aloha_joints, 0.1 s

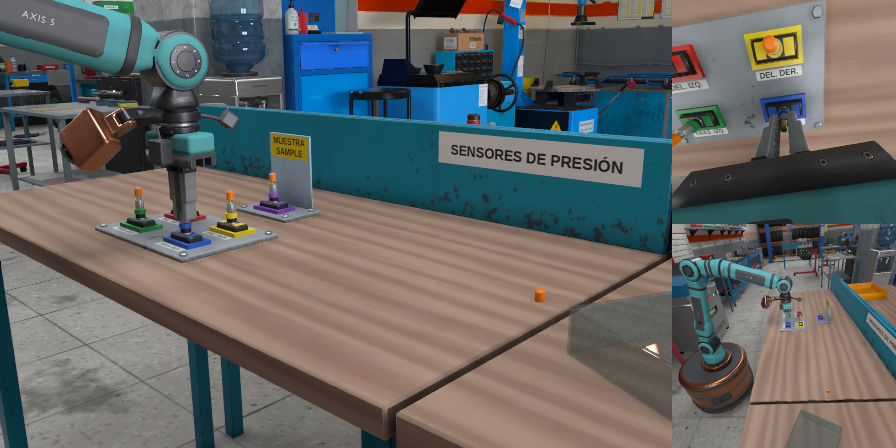R joints -14 9 98 0 73 168, 715 167 58, 0 0 -100, 45 -89 0, 12. Camera 543 -873 296, 36 90 -25, 92 -38 -2
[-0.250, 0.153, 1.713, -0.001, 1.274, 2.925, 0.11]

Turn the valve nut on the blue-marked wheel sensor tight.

[-0.249, 0.154, 1.714, 0.001, 1.273, 2.928, 0.00]
